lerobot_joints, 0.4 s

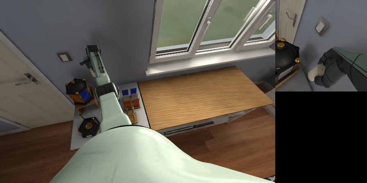R joints -13 55 45 12 -65 -21, 854 237 1122, 0 0 -100, 85 53 0, 39, tips 20 25 149, 31 83 150, 8 84 150, -14 51 67. Torso joints 818. Base. Camera 102 -13 1787, 56 -10 -82, -18 -98 0
{"j1.pos": -12.9, "j2.pos": 54.7, "j3.pos": 45.5, "j4.pos": 12.5, "j5.pos": -65.1, "j6.pos": -20.7, "grip.pos": 34, "thumb_x.pos": 19.7, "thumb_y.pos": 25.4, "thumb_z.pos": 148.8, "index_x.pos": 31.1, "index_y.pos": 83.4, "index_z.pos": 149.8, "middle_x.pos": 8.0, "middle_y.pos": 83.6, "middle_z.pos": 150.1, "ring_x.pos": -13.5, "ring_y.pos": 51.4, "ring_z.pos": 67.3, "t1.pos": 817.8, "forward.pos": 0.0, "left.pos": 0.0, "turn_left.pos": 0.0}

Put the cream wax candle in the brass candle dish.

{"j1.pos": -14.8, "j2.pos": 40.8, "j3.pos": 67.2, "j4.pos": 9.9, "j5.pos": -71.9, "j6.pos": -15.8, "grip.pos": 21, "thumb_x.pos": 19.6, "thumb_y.pos": 33.4, "thumb_z.pos": 147.1, "index_x.pos": 30.0, "index_y.pos": 80.0, "index_z.pos": 149.6, "middle_x.pos": 7.9, "middle_y.pos": 80.0, "middle_z.pos": 148.8, "ring_x.pos": -13.5, "ring_y.pos": 51.4, "ring_z.pos": 67.2, "t1.pos": 817.9, "forward.pos": 0.0, "left.pos": 0.0, "turn_left.pos": 0.0}
